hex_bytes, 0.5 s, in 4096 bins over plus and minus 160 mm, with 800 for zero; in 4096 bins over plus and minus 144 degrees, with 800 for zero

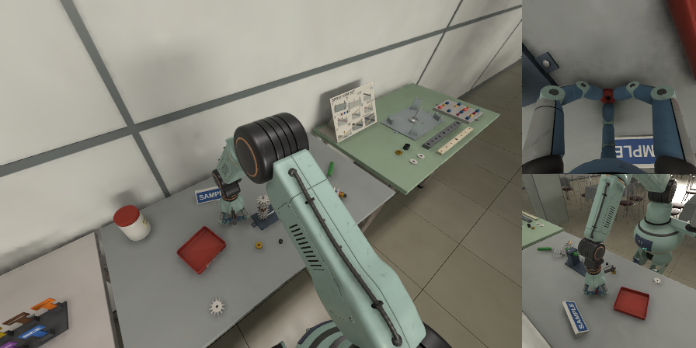R -110 753 467, 0 100 0, -95 0 30, 18, tips 0 -18 132, 14 7 132, -15 7 132. Base. Camera 755, 0 73 69, 100 0 0

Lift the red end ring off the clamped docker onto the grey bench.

80180480F800800800C7B80076581889486281E77185E817800800800
